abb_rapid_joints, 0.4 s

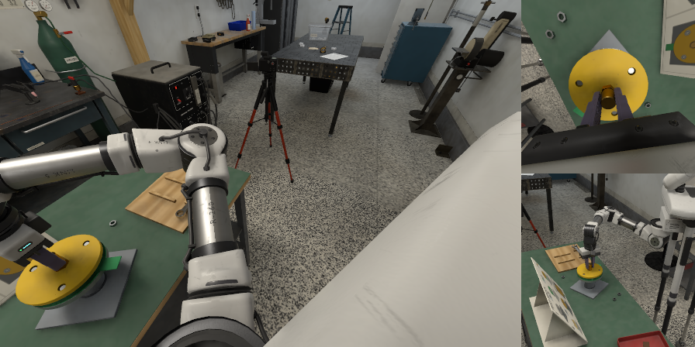R joints 30 102 -80 111 -75 96 -38, 641 207 155, -1 0 -100, 86 51 -1, 24. Torso joints 677. Base. Camera 238 -48 573, 59 -43 -68, -59 -81 0
MoveAbsJ [29.6,101.5,-79.6,110.7,-75.2,95.6,-38.1], vmax, fine, tool0;
g_MoveTo 23.5;
Set_torso [676.9];
Set_base [0.0,0.0,0.0];

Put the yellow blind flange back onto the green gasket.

MoveAbsJ [29.8,101.2,-80.1,111.4,-75.7,95.2,-37.8], vmax, fine, tool0;
g_MoveTo 0.0;
Set_base [-0.2,0.1,0.0];
